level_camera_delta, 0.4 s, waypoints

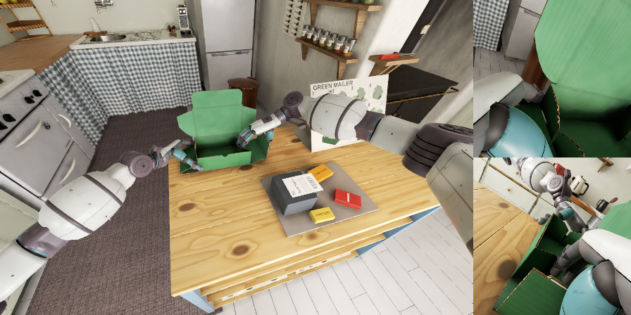R 76 535 595, -28 96 -7, -93 -29 -22, 97, tips 21 -2 152, 30 115 155, 6 116 154. L -169 546 549, 82 56 13, 17 -2 -98, 119, tips 42 32 144, 30 -141 148, 8 -132 151. Base. Head -13 45. Camera 572, 0 71 70, 100 0 0

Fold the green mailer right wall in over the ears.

R480459501495500523498t501502501i499501500m500499500 L502505499498501500500t500491504i499503501m498512502 B500500500 E499500
